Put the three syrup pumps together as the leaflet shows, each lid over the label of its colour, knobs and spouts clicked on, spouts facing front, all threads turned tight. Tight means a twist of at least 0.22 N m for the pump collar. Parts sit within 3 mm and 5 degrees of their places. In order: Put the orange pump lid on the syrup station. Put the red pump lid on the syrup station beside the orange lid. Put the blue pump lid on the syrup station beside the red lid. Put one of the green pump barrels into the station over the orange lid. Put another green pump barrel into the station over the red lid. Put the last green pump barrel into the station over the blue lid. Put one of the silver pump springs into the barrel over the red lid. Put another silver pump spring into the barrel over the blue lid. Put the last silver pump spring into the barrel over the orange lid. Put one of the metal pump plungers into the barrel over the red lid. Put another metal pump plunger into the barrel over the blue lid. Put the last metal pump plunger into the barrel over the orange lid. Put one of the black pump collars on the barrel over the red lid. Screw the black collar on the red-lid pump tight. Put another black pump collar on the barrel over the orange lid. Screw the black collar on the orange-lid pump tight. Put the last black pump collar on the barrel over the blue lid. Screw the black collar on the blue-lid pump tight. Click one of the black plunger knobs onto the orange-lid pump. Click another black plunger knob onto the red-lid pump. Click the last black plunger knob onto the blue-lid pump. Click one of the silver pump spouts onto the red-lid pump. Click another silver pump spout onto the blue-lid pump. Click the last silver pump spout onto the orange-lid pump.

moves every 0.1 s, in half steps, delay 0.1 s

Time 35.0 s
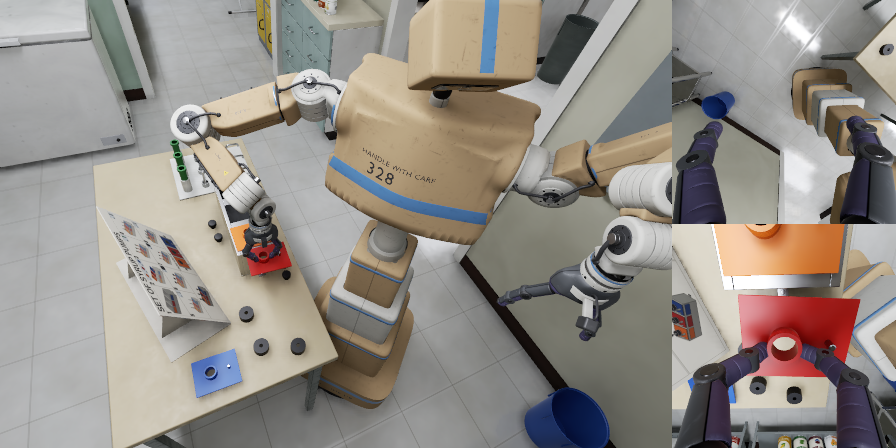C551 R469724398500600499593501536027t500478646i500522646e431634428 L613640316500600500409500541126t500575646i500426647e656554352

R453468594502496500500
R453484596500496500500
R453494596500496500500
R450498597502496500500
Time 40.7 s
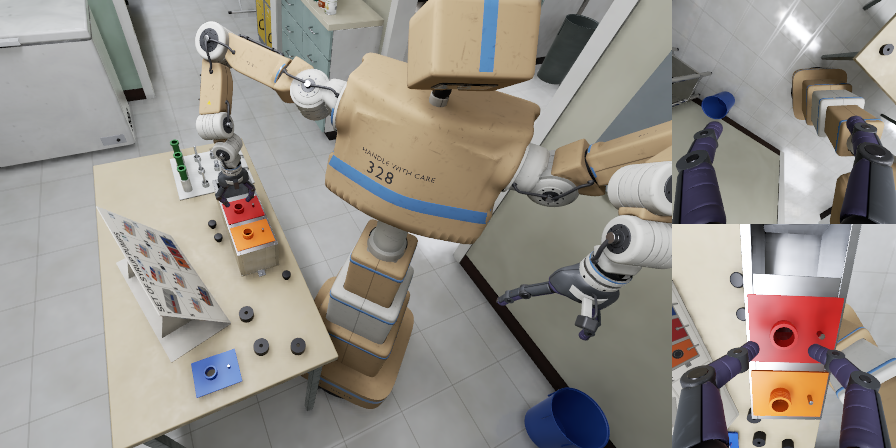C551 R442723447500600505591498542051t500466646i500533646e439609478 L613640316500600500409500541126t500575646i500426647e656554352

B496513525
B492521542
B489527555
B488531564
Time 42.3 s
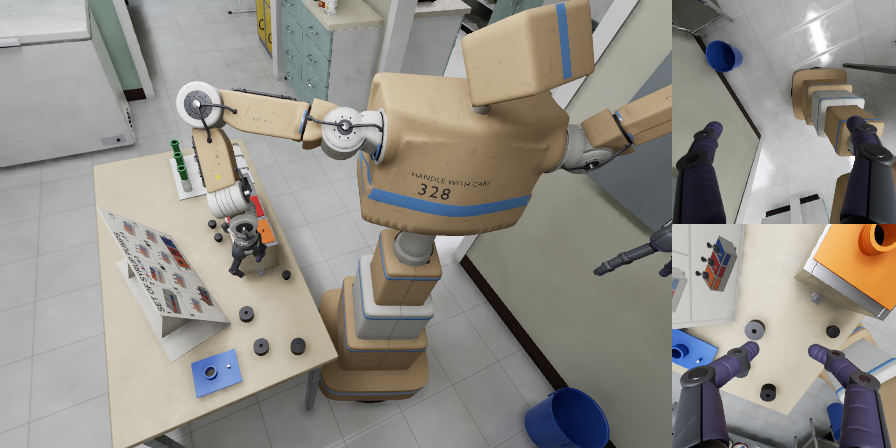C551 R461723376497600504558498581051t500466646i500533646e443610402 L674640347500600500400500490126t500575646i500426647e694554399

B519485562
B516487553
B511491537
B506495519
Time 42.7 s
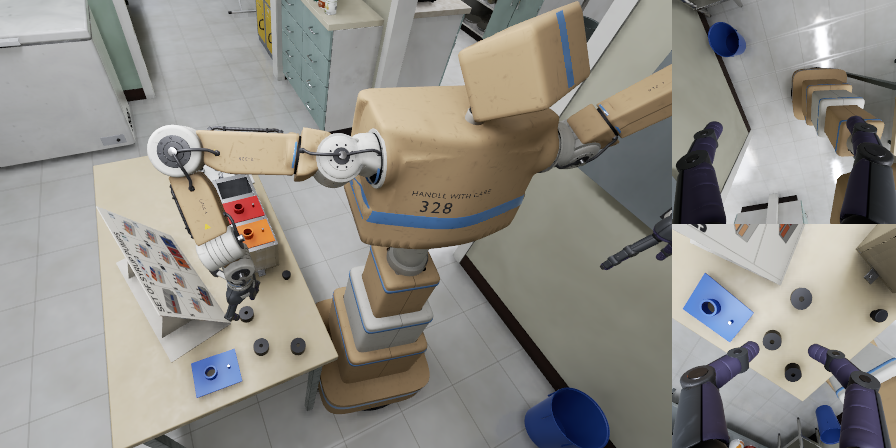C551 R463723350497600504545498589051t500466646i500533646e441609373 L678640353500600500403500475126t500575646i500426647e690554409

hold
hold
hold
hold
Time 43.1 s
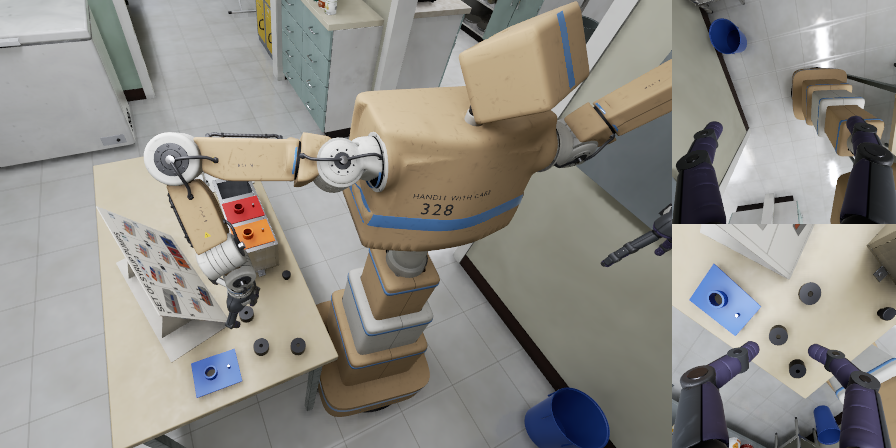C551 R464723349497600503544498590051t500466646i500533646e441609371 L679640354500600500403500474126t500575646i500426647e690554409

R493506490500504500500
R481516479500508500500
R468528466498518500500
R460536456498528498500
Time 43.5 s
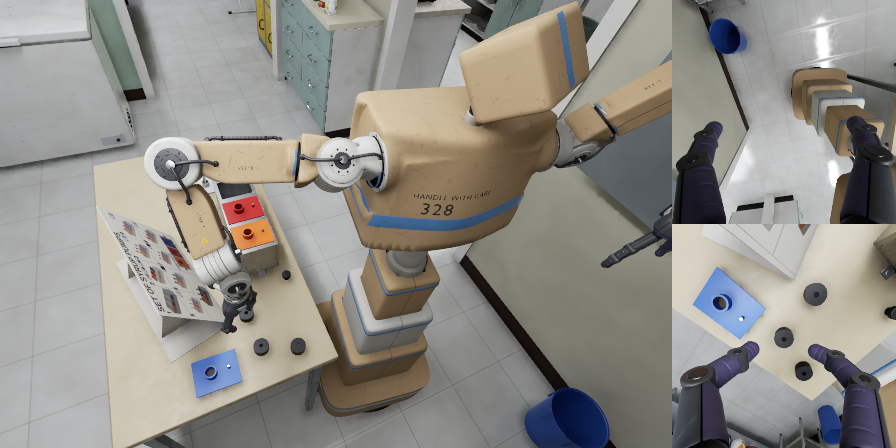C551 R461725345497600504548498588051t500466646i500533646e442611369 L679640354500600500403500474126t500575646i500426647e690554409

R457538454498536498500 L502498504
R459538454498538500500
R460536458496538500500
R462534458496538500500
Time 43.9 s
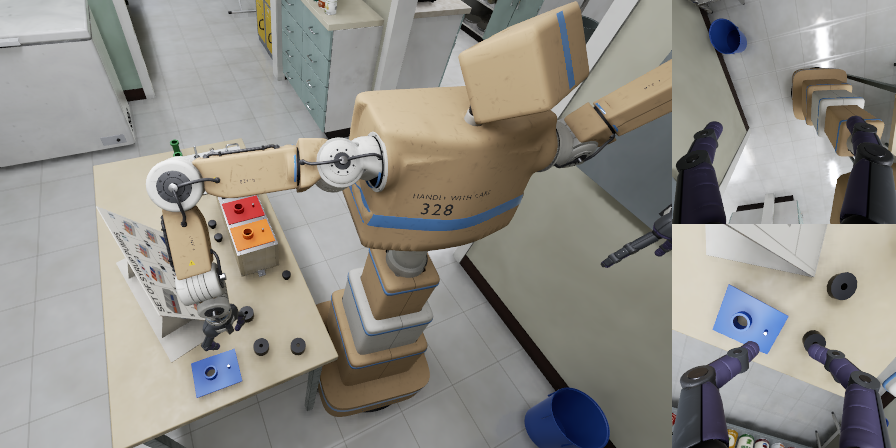C551 R451735334500600503571498570051t500466646i500533646e443617360 L679640354500600500403500474126t500575646i500426647e690554409

R462536458496540502500
R464542460496538502500
R468552464496536500500
R472556466498532500500
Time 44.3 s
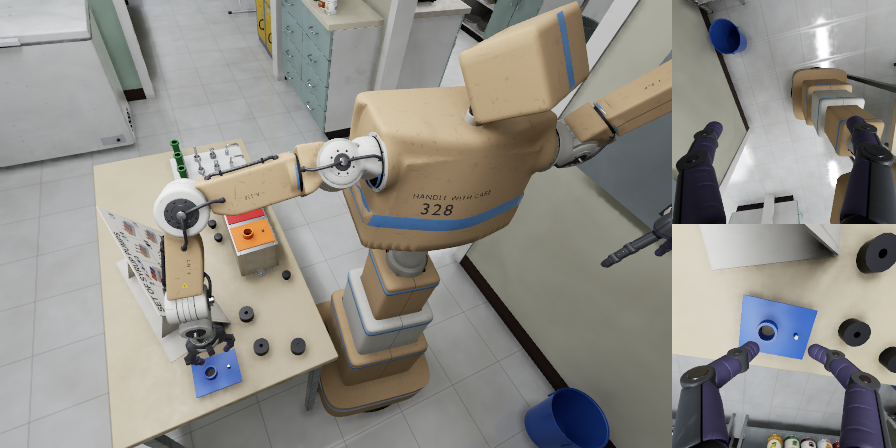C551 R443745325500600501588499548051t500466646i500533646e447626352 L679640354500600500403500474126t500575646i500426647e690554409

R479550477498522502500
R489534487498512502500
R494516498
hold
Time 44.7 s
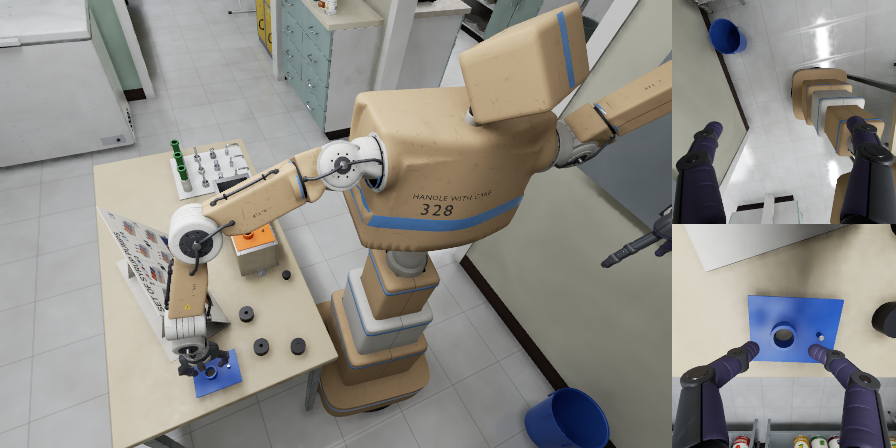C551 R440753321501600500592499538051t500466646i500533646e451634347 L679640354500600500403500474126t500575646i500426647e690554409

hold
hold
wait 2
R502496500
hold
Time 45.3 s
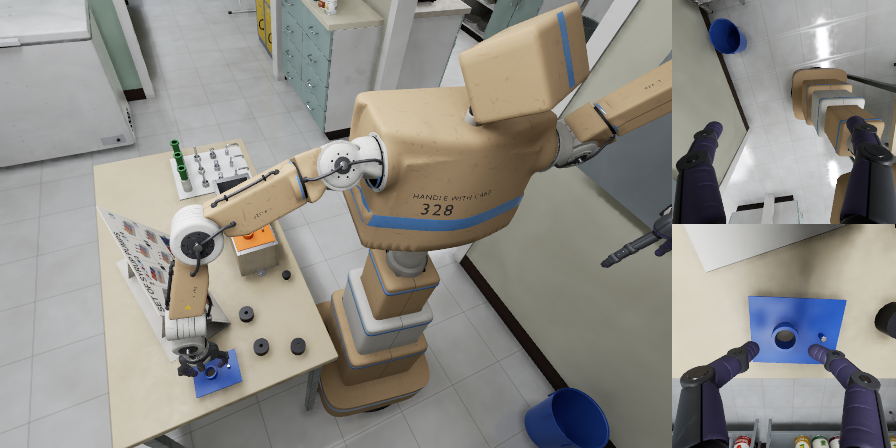C551 R440753321500600500592500538051t500466646i500533646e451634347 L679640354500600500403500474126t500575646i500426647e690554409

hold
hold
R502506502
R502516502
R502526504
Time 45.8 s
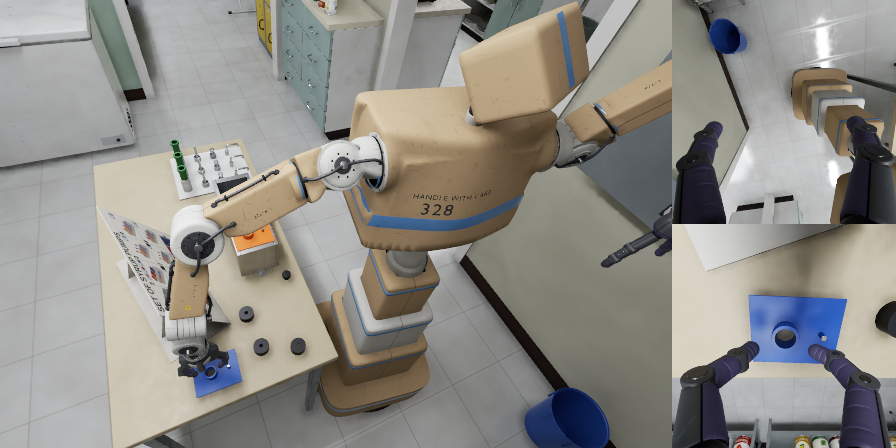C551 R440755321500600500592500538051t500466646i500533646e452635346 L679640354500600500403500474126t500575646i500426647e690554409

R502530504t500505500i500495500
R502526502
R502518502t500505500
Rt500505500i500495500
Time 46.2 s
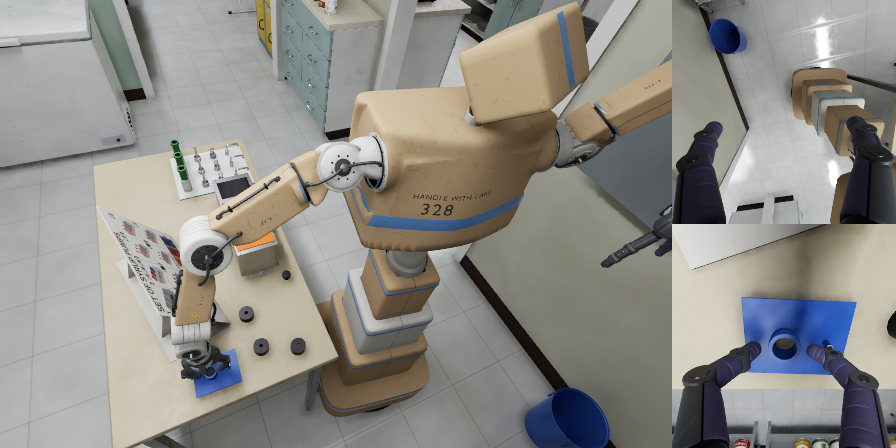C551 R440761321500600500592500538043t500470646i500530646e455641345 L679640354500600500403500474126t500575646i500426647e690554409

Rt500505500i500495500
Rt500505500
Rt500505500i500495500
Rt500505500i500495500
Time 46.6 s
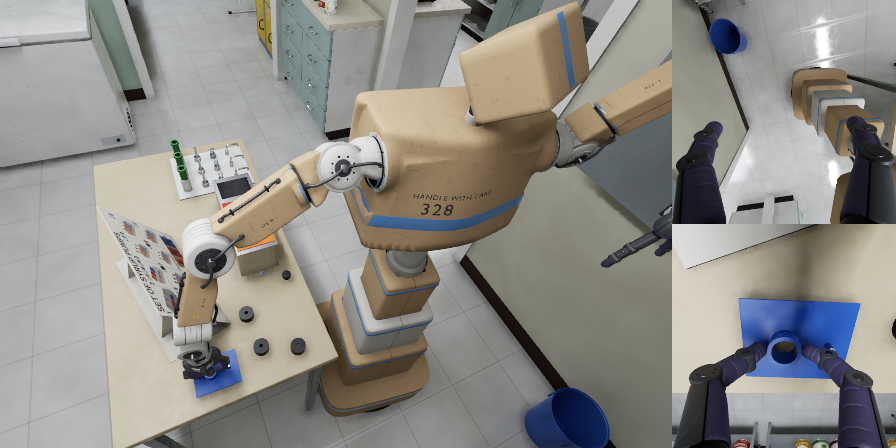C551 R441762321500600500592500538034t500475646i500525646e455641345 L679640354500600500403500474126t500575646i500426647e690554409

Rt500502499i500497499
Rt500507497i500488496
R502498502t500513495i500480493
R502494502t500515495i500478492
R500480502t500515495i500478492
R500462502t500513496i500482494
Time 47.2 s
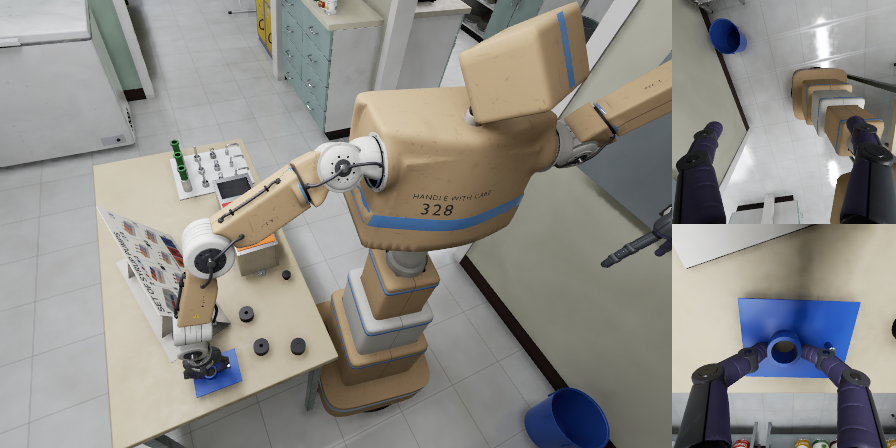C551 R440760321500600500592500538029t500477645i500523646e455640345 L679640354500600500403500474126t500575646i500426647e690554409

R500436502t500508498i500488497
R502412502t500507498i500490497
R502398502t500509497i500487496
R502392502t500511497i500484495
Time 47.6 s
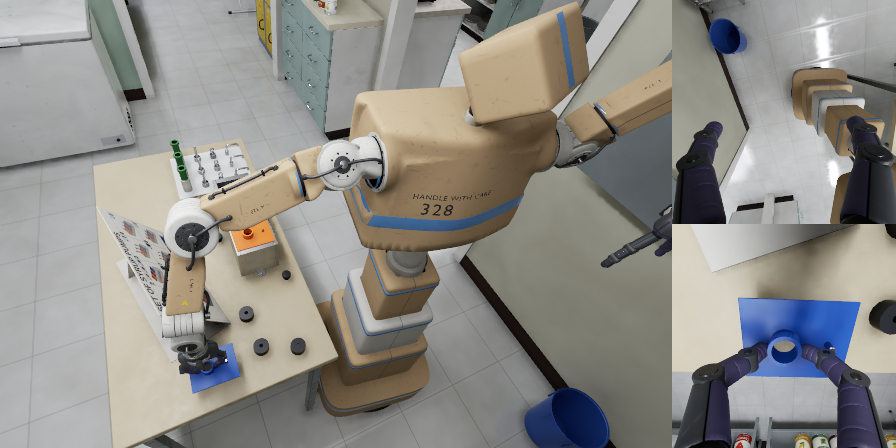C551 R440744321500600500592500538030t500477646i500523646e448626351 L679640354500600500403500474126t500575646i500426647e690554409

R502390502t500512496i500482494
R502392502t500514496i500480493
R502398502t500515495i500478492
R500408502
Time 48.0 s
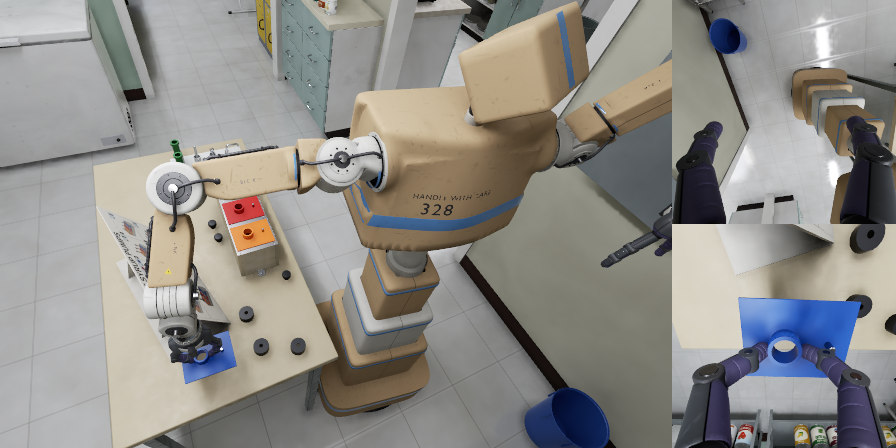C551 R441723321500600499592501538029t500478646i500523646e443615362 L679640354500600500403500474126t500575646i500426647e690554409

R500430502e492488528
R502452502
R502474502
hold
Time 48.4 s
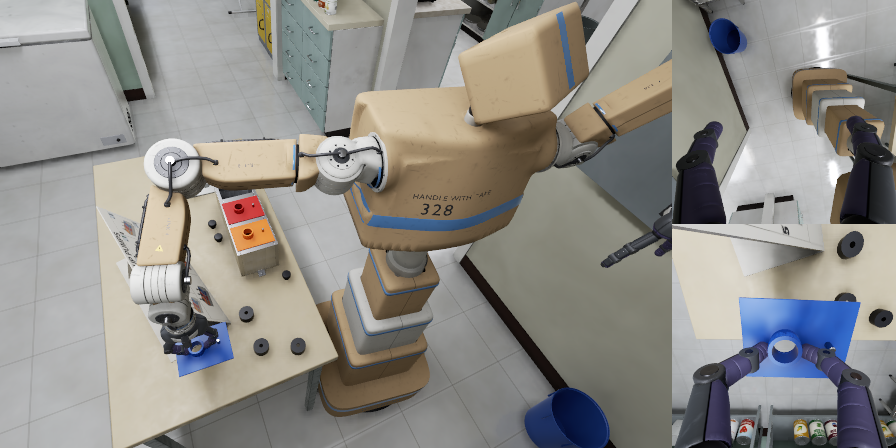C551 R440712321500600500592500538029t500478646i500523646e442612367 L679640354500600500403500474126t500575646i500426647e690554409

hold
hold
hold
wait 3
B499503500
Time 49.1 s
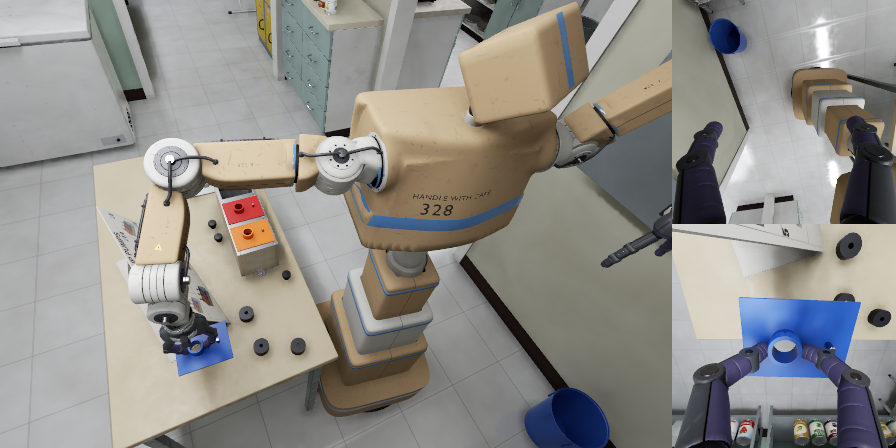C551 R440712321500600500592500538029t500478646i500523646e442612367 L679640354500600500403500474126t500575646i500426647e690554409

B498514500
R506496504 B495528500
B493540500
B492548499
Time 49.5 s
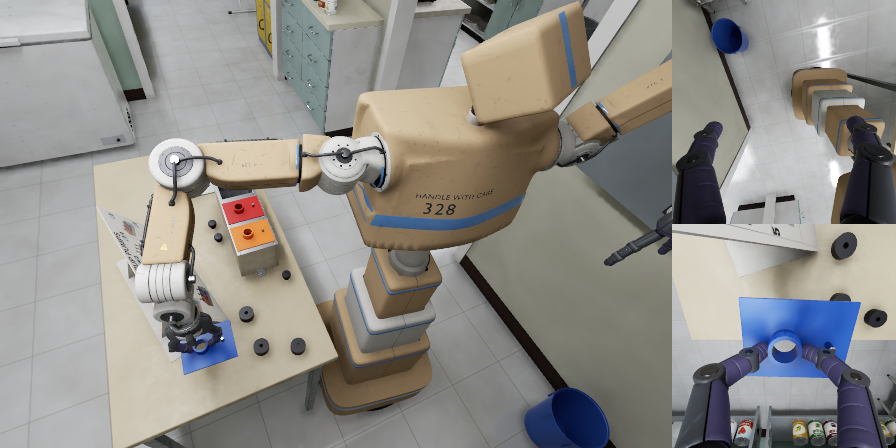C551 R445713323500600500592499538029t500478646i500523646e447612369 L683640356501600500403501474126t500575646i500426647e695554412

B491552499
B491549499
B493541499
B495529500
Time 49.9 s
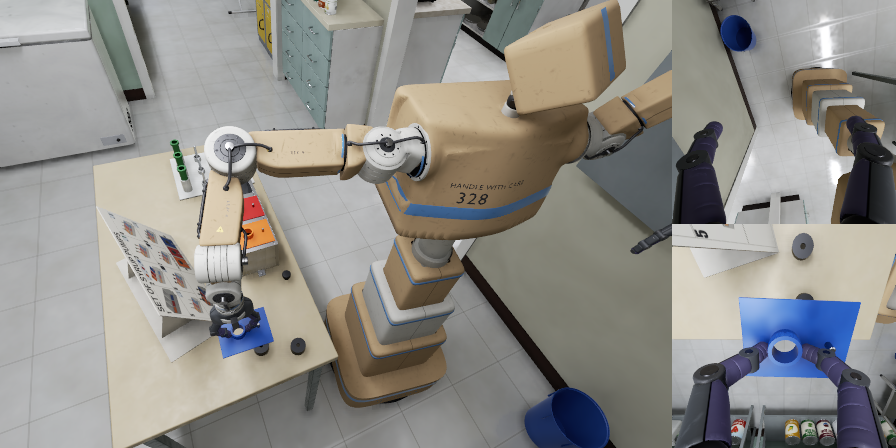C551 R465712333500600500592500538029t500478646i500523646e466612378 L704640365500600500403500474126t500575646i500426647e714554420

B497515500
B498502497
B498492490
B496486481
